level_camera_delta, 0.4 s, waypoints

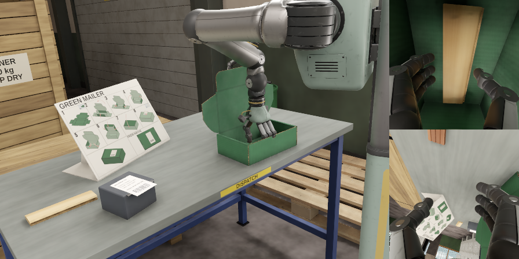R 163 321 1572, -46 88 -13, 74 29 -61, 75, tips 0 -47 145, 23 46 147, 0 46 147, -23 46 147. L 200 507 1263, 0 100 0, -60 0 80, 68, tips 0 44 145, 23 -42 147, 0 -41 147, -23 -42 147. Base. Camera 541, -3 33 94, 100 8 0

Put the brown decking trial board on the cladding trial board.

R502568602512526470501t500500500i500500500m500500500r500500500 L487399477507498503499t500500500i500500500m500500500r500500500 B500500500
